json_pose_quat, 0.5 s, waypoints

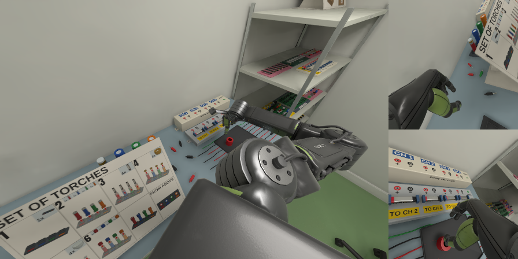R 200 -629 97, 0 1 -100, 43 -90 -1, 44, tips 15 17 124, 24 76 125, 6 76 125, -9 40 66, -21 39 60. L 555 194 233, 0 0 -100, -50 87 0, 13, tips 15 -27 124, 15 -66 125, 7 -44 74, -10 -40 66, -21 -39 60. Base. Head -59 44. Camera 62 -72 619, 37 -62 -70, -86 -51 0
{"right": {"position": [0.200, -0.629, 0.097], "rotation": [0.004, -0.976, -0.219, 0.000], "gripper": 0.044, "thumb": [0.015, 0.017, 0.124], "index": [0.024, 0.076, 0.125], "middle": [0.006, 0.076, 0.125], "ring": [-0.009, 0.040, 0.066], "little": [-0.021, 0.039, 0.060]}, "left": {"position": [0.555, 0.194, 0.233], "rotation": [0.000, -0.260, 0.966, 0.000], "gripper": 0.013, "thumb": [0.015, -0.027, 0.124], "index": [0.015, -0.066, 0.125], "middle": [0.007, -0.044, 0.074], "ring": [-0.010, -0.040, 0.066], "little": [-0.021, -0.039, 0.060]}, "base": [0.000, 0.000, 0.000], "head": [-1.031, 0.769]}

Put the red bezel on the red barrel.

{"right": {"position": [0.157, -0.624, 0.058], "rotation": [0.005, -0.953, -0.302, -0.001], "thumb": [0.015, 0.018, 0.124], "index": [0.023, 0.076, 0.125]}, "left": {"position": [0.556, 0.194, 0.232], "rotation": [0.000, -0.259, 0.966, -0.001], "gripper": 0.012, "thumb": [0.016, -0.027, 0.124]}, "head": [-1.029, 0.769]}
